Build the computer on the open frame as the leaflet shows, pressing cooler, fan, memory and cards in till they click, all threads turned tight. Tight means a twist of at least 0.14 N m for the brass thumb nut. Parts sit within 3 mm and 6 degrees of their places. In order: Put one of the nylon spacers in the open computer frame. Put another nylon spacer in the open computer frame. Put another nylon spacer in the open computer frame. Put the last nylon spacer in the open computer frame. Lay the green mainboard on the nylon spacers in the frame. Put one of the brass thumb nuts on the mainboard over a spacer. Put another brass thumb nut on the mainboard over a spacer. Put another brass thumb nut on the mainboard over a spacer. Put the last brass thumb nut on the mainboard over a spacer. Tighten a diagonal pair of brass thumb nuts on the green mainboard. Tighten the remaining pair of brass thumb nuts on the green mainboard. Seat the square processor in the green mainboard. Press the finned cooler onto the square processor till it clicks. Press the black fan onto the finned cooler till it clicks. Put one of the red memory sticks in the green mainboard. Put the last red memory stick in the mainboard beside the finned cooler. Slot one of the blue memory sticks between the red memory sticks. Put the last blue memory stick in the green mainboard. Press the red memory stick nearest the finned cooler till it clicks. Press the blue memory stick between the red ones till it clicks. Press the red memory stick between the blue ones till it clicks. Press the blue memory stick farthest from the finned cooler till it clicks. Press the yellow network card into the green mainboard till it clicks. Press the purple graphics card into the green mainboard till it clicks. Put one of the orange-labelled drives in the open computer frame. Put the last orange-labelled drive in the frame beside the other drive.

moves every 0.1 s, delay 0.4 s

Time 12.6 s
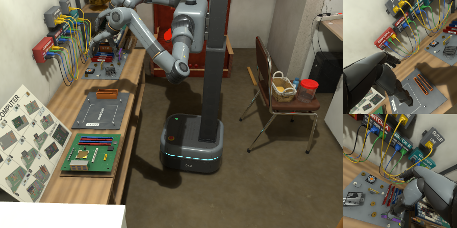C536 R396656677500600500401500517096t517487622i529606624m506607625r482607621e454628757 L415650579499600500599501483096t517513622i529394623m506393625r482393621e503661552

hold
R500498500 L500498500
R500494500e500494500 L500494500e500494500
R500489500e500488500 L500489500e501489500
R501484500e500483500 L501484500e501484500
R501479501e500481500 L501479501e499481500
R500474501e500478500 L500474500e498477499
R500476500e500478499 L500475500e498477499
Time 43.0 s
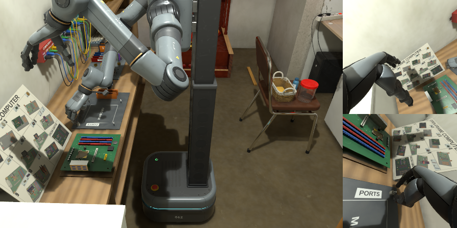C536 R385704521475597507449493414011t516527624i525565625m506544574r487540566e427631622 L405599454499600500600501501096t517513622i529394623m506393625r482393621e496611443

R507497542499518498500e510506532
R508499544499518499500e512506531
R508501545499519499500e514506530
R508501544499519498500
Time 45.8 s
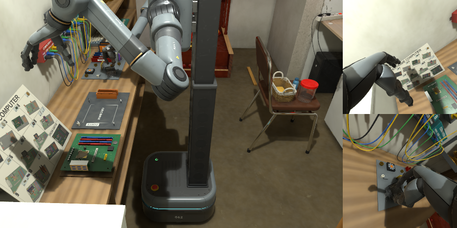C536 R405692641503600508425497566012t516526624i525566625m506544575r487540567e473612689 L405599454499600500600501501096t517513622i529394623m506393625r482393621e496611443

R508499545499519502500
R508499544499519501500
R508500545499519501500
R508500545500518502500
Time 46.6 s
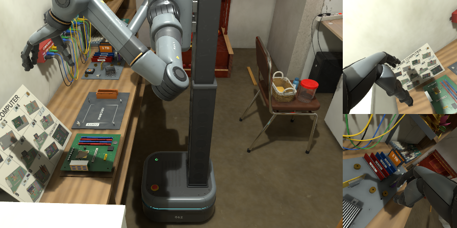C536 R412692680502600502473498596012t516526624i525566625m506544575r487540567e482593695 L405599454499600500600501501096t517513622i529394623m506393625r482393621e496611443

R503520515500506500500
R501517505
R500509500
hold
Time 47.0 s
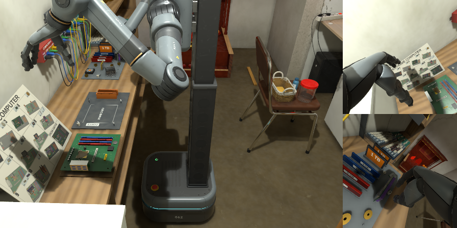C536 R415694698500600500498500600012t516526624i525566625m506544575r487540567e483590695 L405599454499600500600501501096t517513622i529394623m506393625r482393621e496611443

hold
hold
hold
R500506500
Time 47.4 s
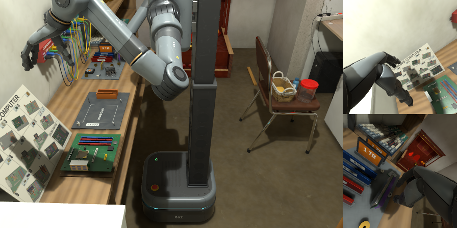C536 R416701702500600500504500600012t516526624i525566625m506544575r487540567e483595695 L405599454499600500600501501096t517513622i529394623m506393625r482393621e496611443

R500513499499500500500
R500520499e498513498
R500523499
R500519500
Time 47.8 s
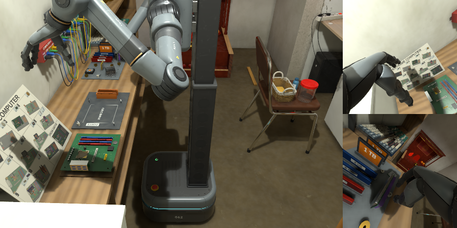C536 R416701702500600500504500600012t516526624i525566625m506544575r487540567e483595695 L405599454499600500600501501096t517513622i529394623m506393625r482393621e496611443

R500513500
R500506500
hold
hold
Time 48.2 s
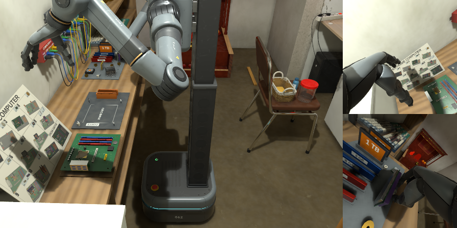C536 R416710702501600499504501600012t516526624i525566625m506544575r487540567e482602694 L405599454499600500600501501096t517513622i529394623m506393625r482393621e496611443

Rt501503500i500497500
Rt501505500i500495500
Ri499495500
Rt500504500i499494500
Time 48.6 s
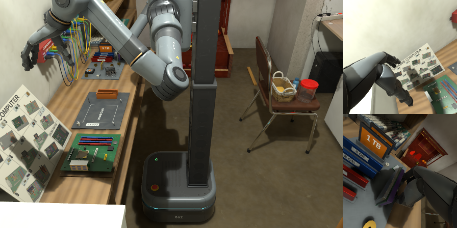C536 R416712702500600499504501600012t516526624i525566625m506544575r487540567e482605693 L405599454499600500600501501096t517513622i529394623m506393625r482393621e496611443

Rt500504500i500494500
Rt500504500i500494500
Rt500500499i500498499
Rt501504499i500495498m500500499r500500499
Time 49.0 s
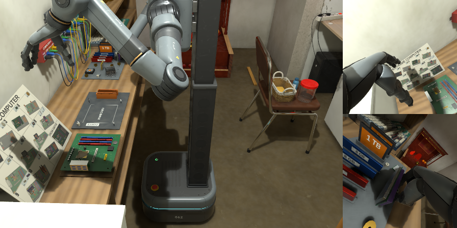C536 R416712702500600499504501600005t517531624i525561625m506544575r487540567e482605693 L405599454499600500600501501096t517513622i529394623m506393625r482393621e496611443

Rt501507498i500493497m500500497r500500497
hold
Rm500500497r500500497
Rm500500497r500500497
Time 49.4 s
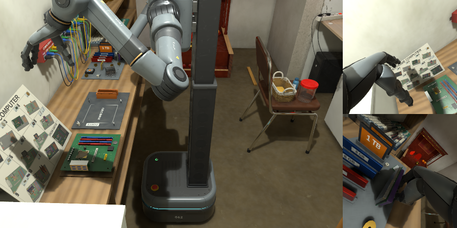C536 R416712702500600499504501600002t517532624i524558625m506544575r487540567e482605693 L405599454499600500600501501096t517513622i529394623m506393625r482393621e496611443

Rm500500497r500500497
R500499500
R500494500m500500497r500500497
R500489500
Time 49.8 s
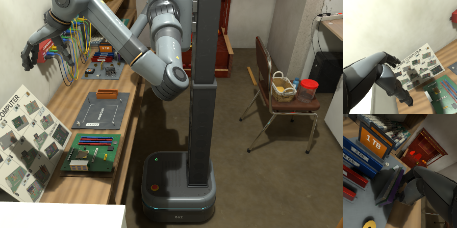C536 R416712702500600499504501600001t516533623i524557625m506544571r487540563e482605693 L405599454499600500600501501096t517513622i529394623m506393625r482393621e496611443

R500483499
R500480498500499500500m500501498r500501499
R501480494500498500500
R501482489500496500500
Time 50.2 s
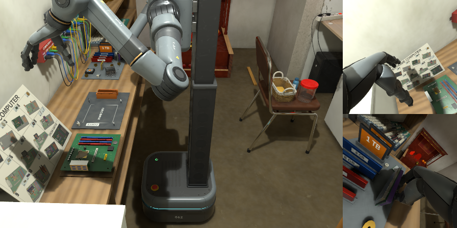C536 R416710702500600499504501600001t516533623i524557625m506544568r487540560e482604693 L405599454499600500600501501096t517513622i529394623m506393625r482393621e496611443

R501485479500493500500
R503489468500489500500
R504494457500485500500
R505498450500483500500
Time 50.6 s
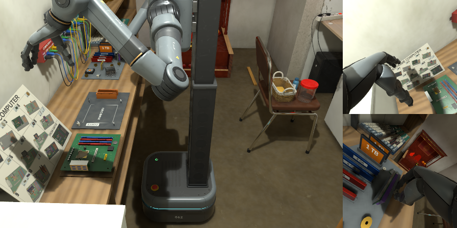C536 R416702700500600500501500600002t516533623i524557625m506545565r487541558e483597695 L405599454499600500600501501096t517513622i529394623m506393625r482393621e496611443

R505500448499483500500e500510499
R505501448499482500500e498513498
R504501448500482500500
R505501448500482500500
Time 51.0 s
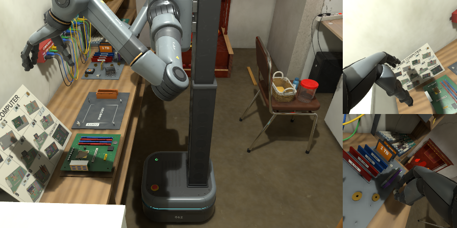C536 R418698685500600500483500599002t516533623i524557625m506545565r487541558e484594695 L405599454499600500600501501096t517513622i529394623m506393625r482393621e496611443

R505500448500482500500
R505500447499482500500
R505500447499482500500e494526491
R505500449500483500500e491526490
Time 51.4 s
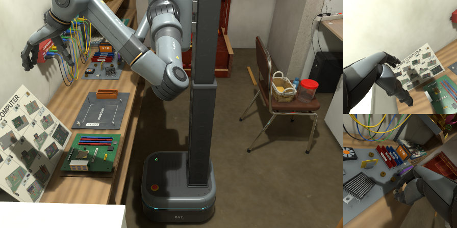C536 R420698662500600500458500591002t516533623i524557625m506545565r487541558e484600694 L405599454499600500600501501096t517513622i529394623m506393625r482393621e496611443

R504500449500483500500e490527488
R505501448499482500500e491528485
R505501448499482500500e490527484
R505500448500482500500e487527482
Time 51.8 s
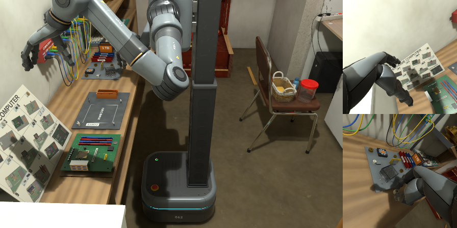C536 R422698639500600500435500576002t516533623i524557625m506545565r487541558e482612691 L405599454499600500600501501096t517513622i529394623m506393625r482393621e496611443

R505500448500482500500e485526480
R505500449500482500500e485524478
R505500448499482500500e483523476
R505500448499483500500e482521475
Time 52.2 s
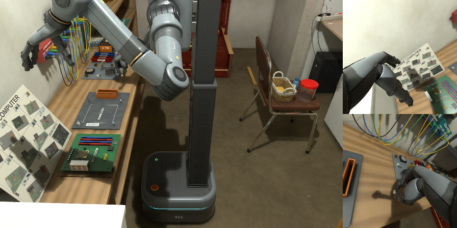C536 R424698617500600500417500557002t516533623i524557625m506545565r487541558e478624685 L405599454499600500600501501096t517513622i529394623m506393625r482393621e496611443

R505500448499483500500e481519473
R505500450500482500500e482517472
R505502453500483500500e483515473
R504504459499486500500e485511475
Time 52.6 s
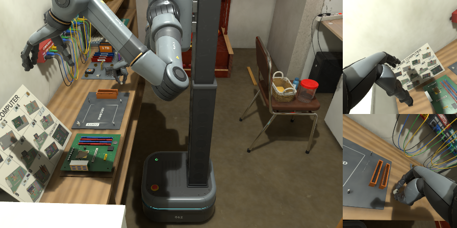C536 R426698595500600500405499533002t516533623i524557625m506545565r487541558e471635675 L405599454499600500600501501096t517513622i529394623m506393625r482393621e496611443

R502507475499491500500
R501510490
R501507498
hold
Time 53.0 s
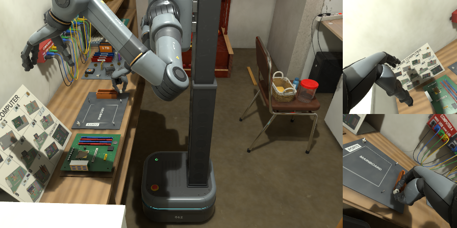C536 R429699573499600501400499508002t516533623i524557625m506545565r487541558e463643662 L405599454499600500600501501096t517513622i529394623m506393625r482393621e496611443

R500500501
hold
hold
hold
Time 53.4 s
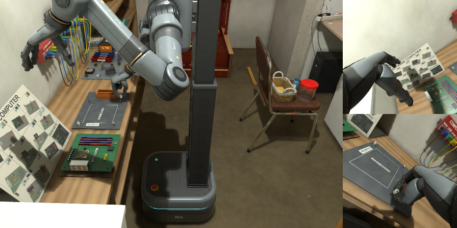C536 R429702569499600500400499503002t516533623i524557625m506545565r487541558e461645658 L405599454499600500600501501096t517513622i529394623m506393625r482393621e496611443

R499502500t502507498r500501500
R498503500
R498504500
R498504500
hold
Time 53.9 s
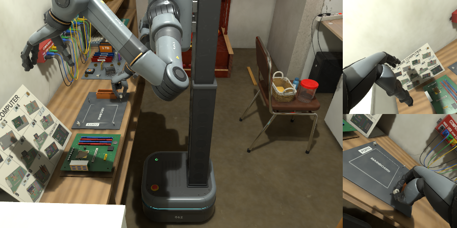C536 R429702569499600500400499503002t516533623i524557625m506545565r487541558e461645658 L405599454499600500600501501096t517513622i529394623m506393625r482393621e496611443

hold
hold
hold
hold
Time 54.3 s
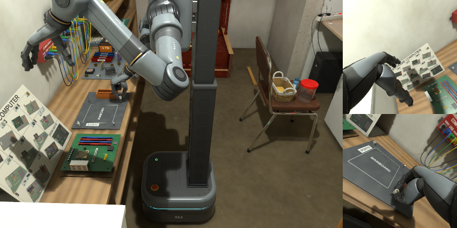C536 R428704569499600500400499503001t517533623i524557625m506545565r487542558e461645658 L405599454499600500600501501096t517513622i529394623m506393625r482393621e496611443

R501501500
R501503500
R500505500
R500506500
R500508500
R500511500
R500511500
R500509501
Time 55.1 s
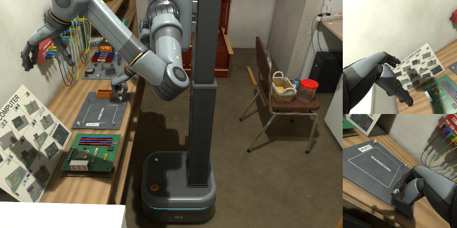C536 R428705569499600500400499503001t517533623i524557625m506545565r487542558e461645658 L405599454499600500600501501096t517513622i529394623m506393625r482393621e496611443

R500505501
hold
hold
R500500500t502505499i500495499
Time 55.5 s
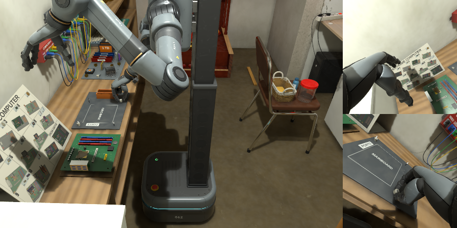C536 R428709569499600500400499503001t517533623i524557625m506545565r487542558e462646657 L405599454499600500600501501096t517513622i529394623m506393625r482393621e496611443

Rt501502500i500498500
Rt500499500i500500499
Ri500501500
Rt500498500i500502500
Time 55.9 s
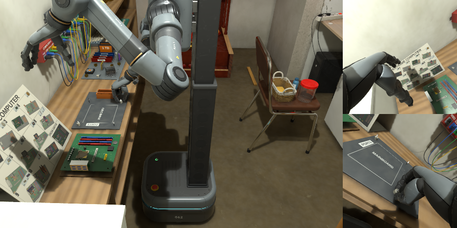C536 R428710569499600500400499503001t517533623i524557625m506545565r487542558e462646657 L405599454499600500600501501096t517513622i529394623m506393625r482393621e496611443

Rt500498500i500502500
Rt500495500i501505500m500500502r500500501
Rt500497500m500499505r500499504
Rt500498500m500500506r500499505
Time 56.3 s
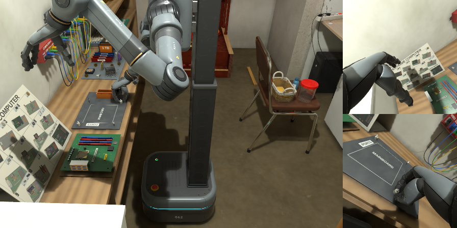C536 R428710569499600500400499503003t517532623i525559625m506545565r487542558e462646657 L405599454499600500600501501096t517513622i529394623m506393625r482393621e496611443

Ri500502500m500500505r500499505
R500499500m500500505r500499504
R500494500r500499503
R500487500e495497502
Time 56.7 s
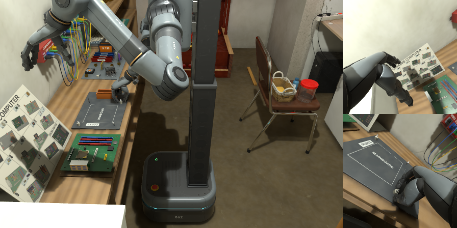C536 R428710569499600500400499503009t517528623i525563625m506545567r487542560e462646657 L405599454499600500600501501096t517513622i529394623m506393625r482393621e496611443

R500478500r500500501
R499472501t500498500i500501500
R494475510500501500500
R487483521500502500500
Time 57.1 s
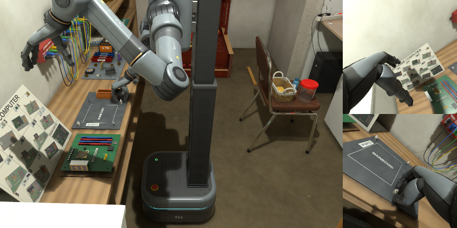C536 R428709569499600500400499503010t517528623i525565625m506544574r487540565e462646657 L405599454499600500600501501096t517513622i529394623m506393625r482393621e496611443

R479491532500503500500e499481525
R474497541500504499500e500475530
R472500545500505500500e503473530
R472500545500506500500e505473528
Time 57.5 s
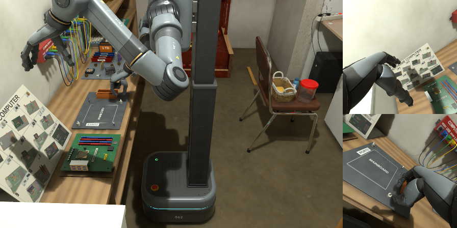C536 R427699570499600500400499503012t517527623i525566625m506544575r487540566e461644660 L405599454499600500600501501096t517513622i529394623m506393625r482393621e496611443

R472500545500506500500e505473525
R471500545500505500500e505473523
R472500545500505500500e505473520
R471500546500505500500e505474517
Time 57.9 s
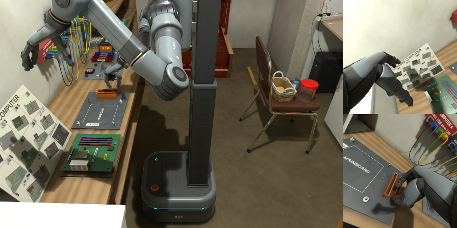C536 R417697586500600500400500509013t517526623i525566625m506544575r487540566e461634672 L405599454499600500600501501096t517513622i529394623m506393625r482393621e496611443

R472500545500505500500e504476514
R472500545500505500500e504478512
R472500544500505501500e502480509
R472500544501505501500
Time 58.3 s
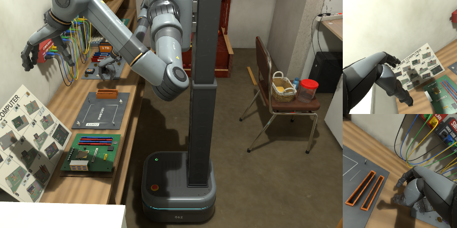C536 R405697606500600500401500517013t517526623i525566625m506544575r487540566e464622682 L405599454499600500600501501096t517513622i529394623m506393625r482393621e496611443

R474501541500505500500
R477504536500504500500
R486508523
R495510509
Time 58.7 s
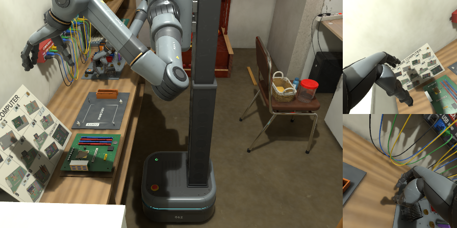C536 R392697625500600499403500524013t517526623i525566625m506544575r487540566e465612687 L405599454499600500600501501096t517513622i529394623m506393625r482393621e496611443

R500507501
R500503500
hold
hold
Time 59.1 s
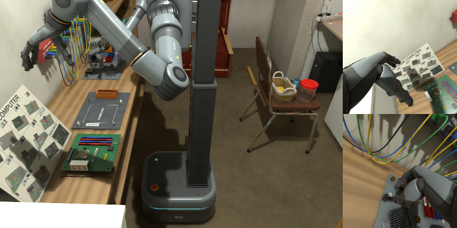C536 R383699640500600500404500529013t517526623i525566625m506544575r487540566e465609688 L405599454499600500600501501096t517513622i529394623m506393625r482393621e496611443

hold
R501504500
R500508499
R500514499
R500518499501500501500
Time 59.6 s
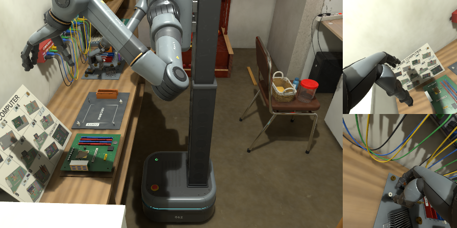C536 R383701640500600500404500529013t517526623i525566625m506544575r487540566e465610688 L405599454499600500600501501096t517513622i529394623m506393625r482393621e496611443

R500518500
R500516500e497507496
R500512501e497504497
R500508500
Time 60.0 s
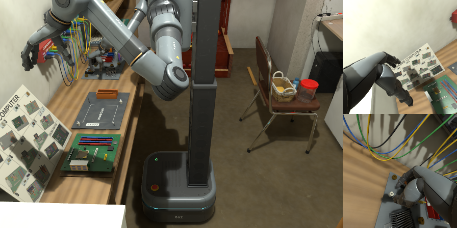C536 R383704640500600500404500529013t517526623i525566625m506544575r487540566e465613687 L405599454499600500600501501096t517513622i529394623m506393625r482393621e496611443

R500504500
hold
Rt500503500i500496500
Rt500505500i499494500
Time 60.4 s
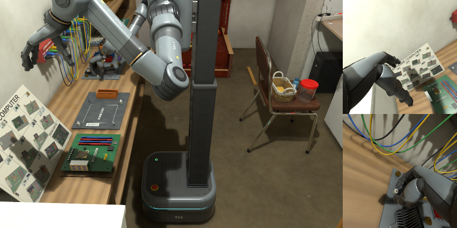C536 R383711640499600501404499529013t517526623i525566625m506544575r487540566e464616685 L405599454499600500600501501096t517513622i529394623m506393625r482393621e496611443

Ri499494499
Rt500504500i499493499
Rt500499500i499494500
hold
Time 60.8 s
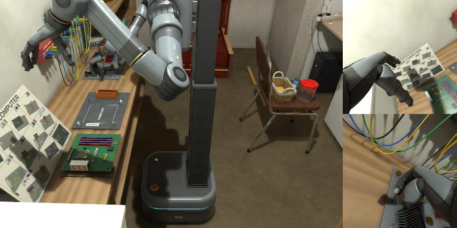C536 R382712640499600501404498529012t517526623i525566625m506544575r487540566e464617685 L405599454499600500600501501096t517513622i529394623m506393625r482393621e496611443

Ri499494500
Ri499493499
Rt501505499i500494498
Rt501509498i499492496m500499497r500500497
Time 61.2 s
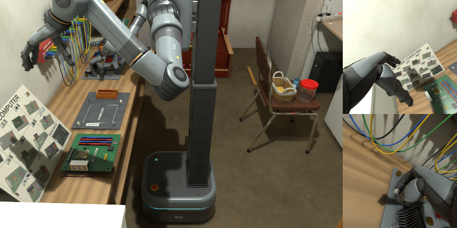C536 R383712640499600501404498529005t516530624i525559625m506544575r487540566e464617685 L405599454499600500600501501096t517513622i529394623m506393625r482393621e496611443

hold
Ri500494498m500500497r500500497
Rm500500497r500500497
Rm500500497r500500497
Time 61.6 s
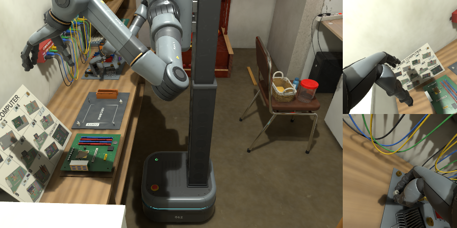C536 R382712640499600501404498529004t516528624i524554625m506544575r487540566e464617685 L405599454499600500600501501096t517513622i529394623m506393625r482393621e496611443

hold
R500500501m500500497r500501497
R500495501
R500488501t502506499i500495498m500500497
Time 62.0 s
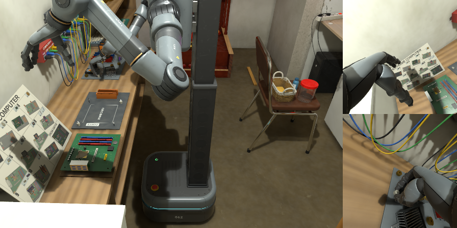C536 R383712640499600501404499529002t516530623i524554625m506544571r487540563e464617685 L405599454499600500600501501096t517513622i529394623m506393625r482393621e496611443

R499481499t502504500i500496499m500501499r500501500
R500478497m500500501r500500501
R500479493r500500502
R500481487t501505499m500500502
